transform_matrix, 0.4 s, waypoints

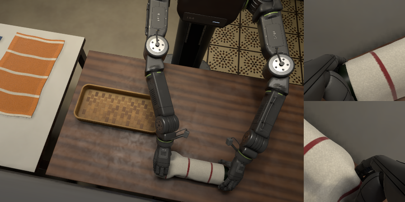R 774 -59 32, 17 7 -98, 99 2 17, 56, tips 12 5 105, 18 74 105, 3 73 105, -11 74 102, -23 75 92. L 765 168 28, 11 -38 -92, -99 -7 -9, 81, tips 12 9 102, 17 -90 103, 4 -93 103, -10 -96 99, -24 -94 82. Base. Camera 900 -110 973, -39 -5 -92, -19 98 2
right matrix: -0.032 0.985 0.167 0.774 0.998 0.021 0.066 -0.059 0.062 0.169 -0.984 0.032; gripper: 0.056; thumb: 0.012 0.005 0.105; index: 0.018 0.074 0.105; middle: 0.003 0.073 0.105; ring: -0.011 0.074 0.102; little: -0.023 0.075 0.092
left matrix: 0.031 -0.993 0.112 0.765 -0.923 -0.071 -0.379 0.168 0.385 -0.091 -0.919 0.028; gripper: 0.081; thumb: 0.012 0.009 0.102; index: 0.017 -0.090 0.103; middle: 0.004 -0.093 0.103; ring: -0.010 -0.096 0.099; little: -0.024 -0.094 0.082
base: 0.000 0.000 0.000

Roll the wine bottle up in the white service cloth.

right matrix: -0.031 0.985 0.169 0.775 0.998 0.020 0.066 -0.058 0.062 0.171 -0.983 0.029; gripper: 0.057; index: 0.018 0.073 0.105; little: -0.023 0.076 0.091
left matrix: 0.032 -0.993 0.113 0.765 -0.923 -0.073 -0.378 0.167 0.384 -0.092 -0.919 0.023; thumb: 0.012 0.017 0.099; index: 0.017 -0.095 0.101; middle: 0.004 -0.096 0.102; little: -0.024 -0.093 0.081
